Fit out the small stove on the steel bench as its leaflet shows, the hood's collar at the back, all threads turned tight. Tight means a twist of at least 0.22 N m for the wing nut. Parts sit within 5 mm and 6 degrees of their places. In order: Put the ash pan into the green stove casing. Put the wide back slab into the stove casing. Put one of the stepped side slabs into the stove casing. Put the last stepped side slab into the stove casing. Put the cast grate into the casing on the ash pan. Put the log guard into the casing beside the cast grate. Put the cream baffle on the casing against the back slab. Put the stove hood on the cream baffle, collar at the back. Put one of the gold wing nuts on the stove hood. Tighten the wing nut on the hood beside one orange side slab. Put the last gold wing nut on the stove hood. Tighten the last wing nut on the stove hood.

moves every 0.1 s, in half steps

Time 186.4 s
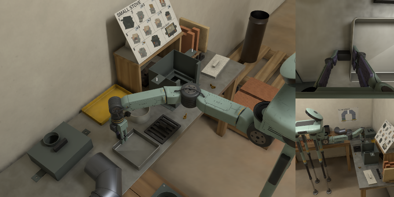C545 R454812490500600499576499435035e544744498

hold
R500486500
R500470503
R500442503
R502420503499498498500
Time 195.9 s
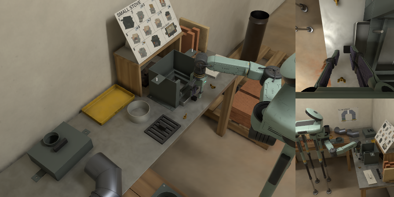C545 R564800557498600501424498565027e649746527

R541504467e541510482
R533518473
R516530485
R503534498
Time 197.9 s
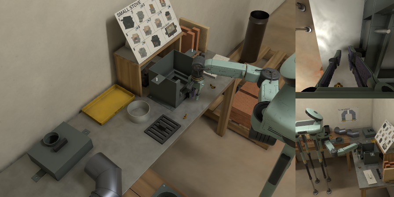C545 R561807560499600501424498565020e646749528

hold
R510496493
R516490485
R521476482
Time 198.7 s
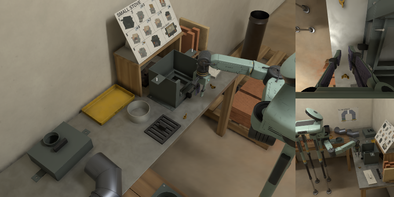C545 R567793555498600501425498567020e652744526

R511430514495522504500
R507424527492532506500
R507412537492538509500
R506408545493542510500e494432495
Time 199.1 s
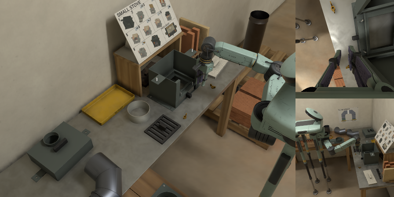C545 R569776562493600497443499582020e652737526

R506408555493546510522e492430493
R503416568494550512500e483448497
R500428577495550514500
R494442589496554515500
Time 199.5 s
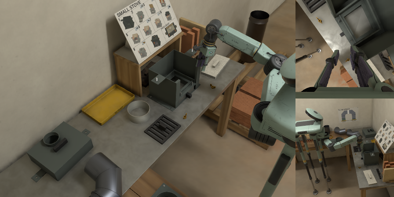C545 R569759576482598496476499597036e649726525

R486450595497556517500
R478462601499558516500
R470470604502558516500
R467482604505558516500
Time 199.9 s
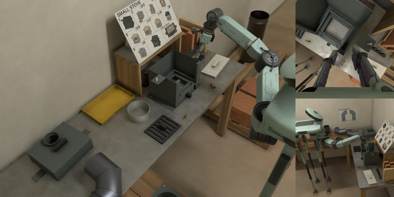C545 R564751597471596504517501598042e638722528

R467492607506560515500
R472500600508556514500
R478506588510550513500
R486508575510542510500
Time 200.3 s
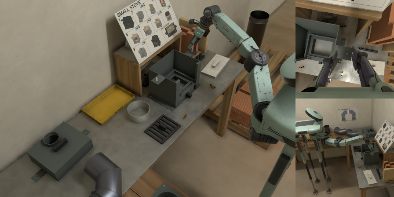C545 R559751617466592520553501585042e625722530

R492510560508534507500
R495510541506524505500
R498508524507514502500
R498504511
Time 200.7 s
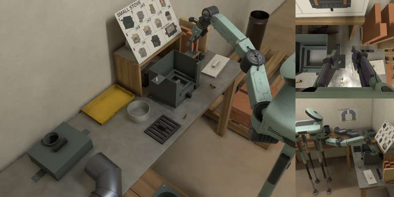C545 R559752624467590529565500576042e621723531

R499502506502502499500
hold
R500502500500500500500
R499500498
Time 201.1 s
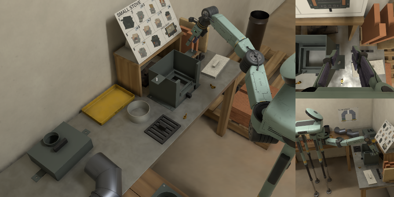C545 R559753625467590529566500575042e620723531

B501497500
B503492500
B507486500
B510481500
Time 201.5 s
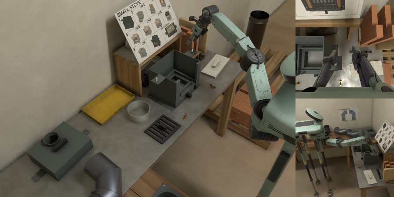C545 R560752628467590529566500575042e622723534

B512475500
B514470501
B517466501
B519463501
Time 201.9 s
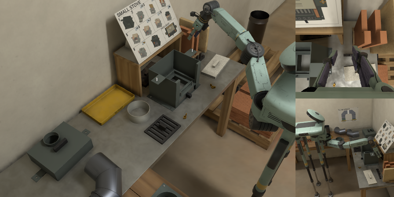C545 R563753642467590529566500576042e625723547

B520461500
B521458500
B522456500
B522456501
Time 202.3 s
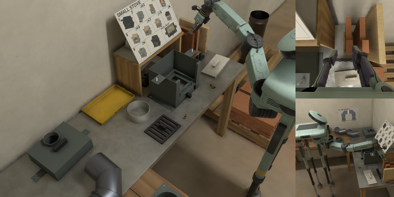C545 R568753662467590529566500576042e629723565

B522457501
B521459501
B520460500
B519461500
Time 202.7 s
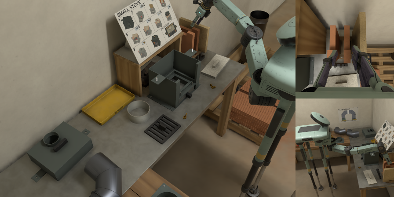C545 R572753680467590529565500576042e634723585

B517465500
B515470501
B513474501
B511478501
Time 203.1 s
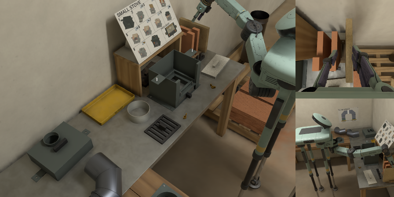C545 R575753694467590528565500576042e637723599

B508484500
B505490500
B502495500
hold
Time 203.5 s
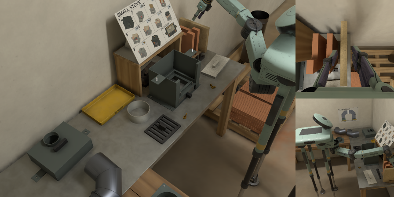C545 R576753698467590528565500576042e638723604

hold
hold
hold
R499510498
R497520500
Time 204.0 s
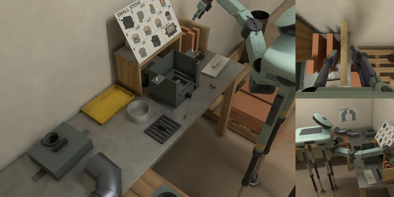C545 R576753697467590529565500576042e639723604

R496534501
R493542500
R493544500
R496538501
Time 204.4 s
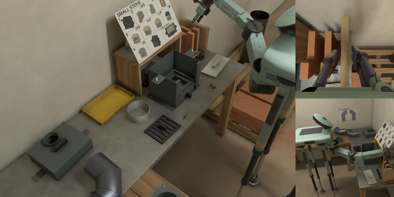C545 R574761697467590529565500576042e641727605

R497530502
R497522502
R498512501
hold
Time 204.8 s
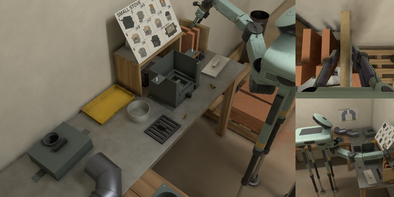C545 R574766698467590529565500576042e641729606

R500500500
R500500500500500500473
hold
hold
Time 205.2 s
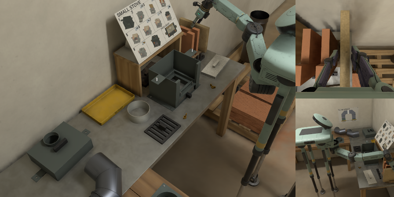C545 R574766698467590529565500576034e641730606

hold
hold
hold
hold
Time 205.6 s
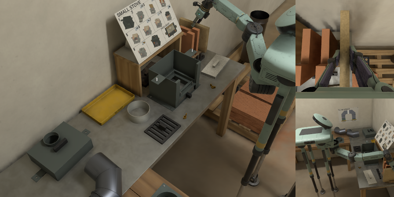C545 R574766698467590529565500576025e641730606

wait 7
R497500500
hold
hold
R497488500
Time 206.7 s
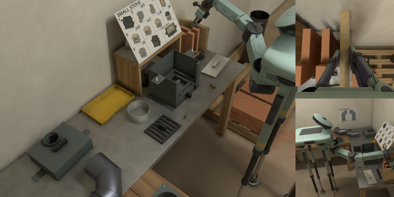C545 R574766698467590529565500576025e641730606

R498470501
R498440501
R502412499
R514396495504498502500
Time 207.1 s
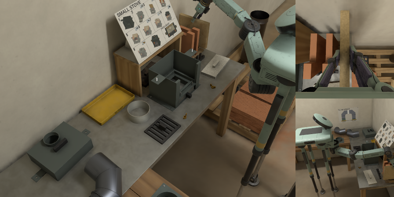C545 R573755698467590527565500576025e636725605

R526404491
R541404485503496500500
R550398476501494502500
R554392468501494502500
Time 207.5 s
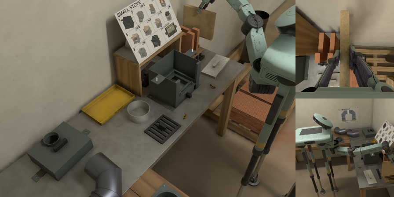C545 R582736694466590526562500578025e638716602

R550396463501494502500
R544400455503490500500
R542402445503488500500
R532408432501486502500
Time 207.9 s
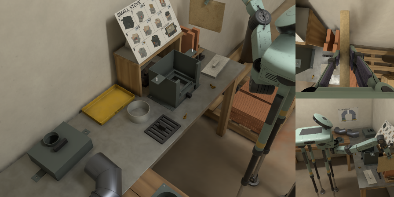C545 R591717685464590524556500583025e644706598

R523418424501484502500
R511434413501482502500
R502448407500480500500
R489462397498478501500
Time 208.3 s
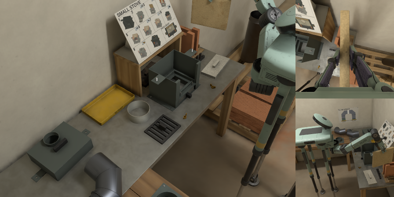C545 R592705667462590520544500590025e656701593

R478474392498478501500e552514487
R470486388500476503500e546528499
R466492389500476500500
R461494392498476501500
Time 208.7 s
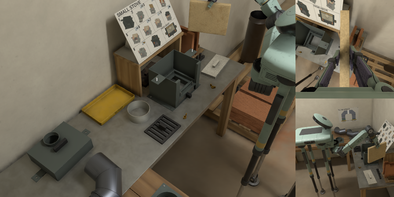C545 R586704644459590513530499596025e666704591

R457494390498474501500
R454494393500472503500
R451492395500472500500
R447490400498472501500
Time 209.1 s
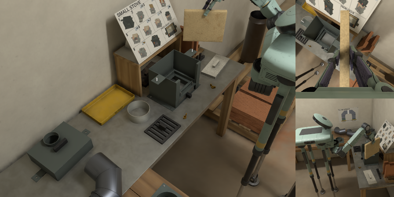C545 R575704622457590505510500599025e667705591

R443490401498472501500
R438492404500470503500
R434490407501468502500
R429490413500466500500
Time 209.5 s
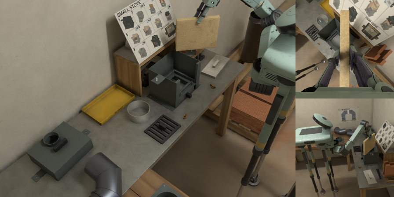C545 R562703602457590495488500599025e660704593

R423492418498466501500
R418498429500468503500
R417506444500470503500
R420512465500474503500
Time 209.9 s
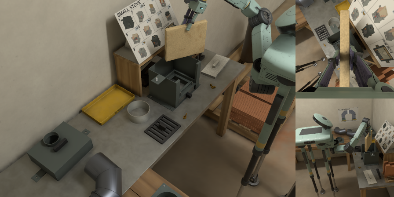C545 R544705588460590484465500594025e644703596

R421520483498478501500
R425526503501484502500
R432528515501490502500
R448522521500494503500
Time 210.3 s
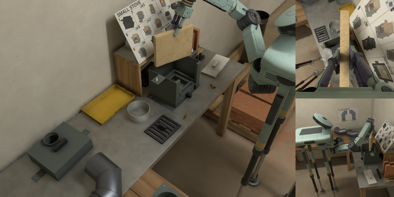C545 R529712589461590481455500589025e630705598

R470512517498496501500
R490502510
hold
hold
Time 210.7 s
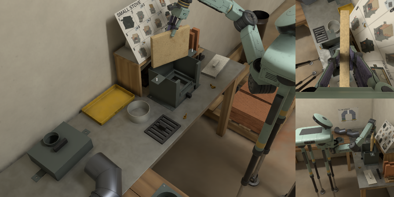C545 R526714591462590480453500589025e626707598

hold
hold
hold
R504490499
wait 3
R503502498
R503514498498502501500
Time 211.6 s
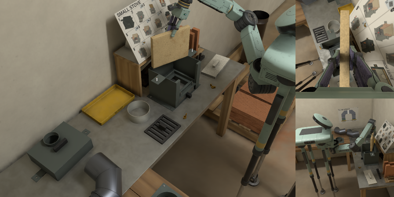C545 R526715590461590480454500589025e626707599

R503528498
R501536502498500501500
R496540505500492500500
R491540511500484500500
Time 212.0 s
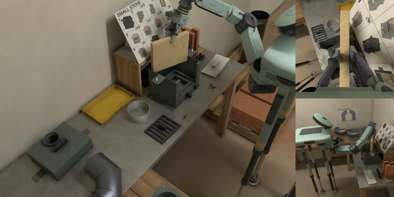C545 R525724591462590478451500587025e628712601

R483540515500476500500
R482542516500474500500
R481542519501472502500
R481540519500474503500
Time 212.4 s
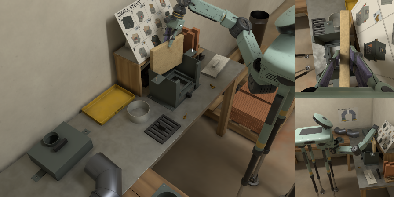C545 R521735595467590472435499576025e623719603

R483538517500474503500
R483536515500478500500
R488528511501486502500
R495522506501494502500
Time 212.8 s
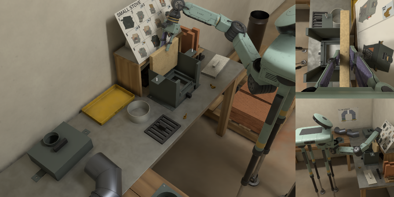C545 R518744598470590468425499566025e617725603

R498518504501498502500
R500512503
R500504503500500503500
hold
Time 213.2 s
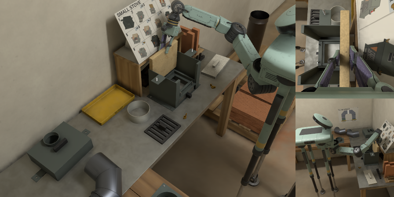C545 R517748598470590468424498565025e618728604

R503498500
R502506499
R503516500
R503520500
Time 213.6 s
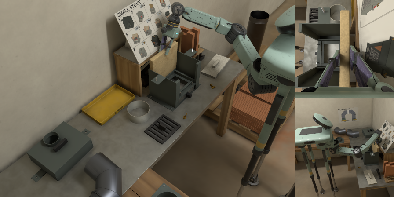C545 R517751598470590468425498566025e618730604

R503518500
R503514500
hold
R502494499
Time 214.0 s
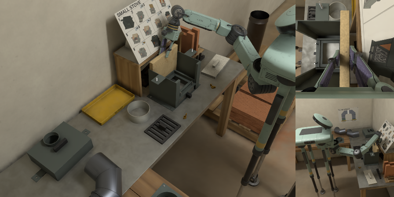C545 R517755598470590468425498566025e619732605

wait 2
R502498499500500500510
R502498499500500500505
R502500499
hold
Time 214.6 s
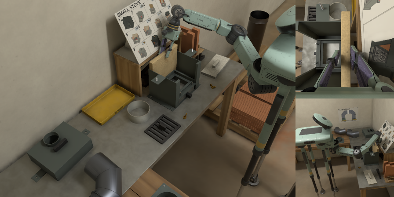C545 R517754598470590468425498566030e619732605

hold
hold
hold
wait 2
R498502501
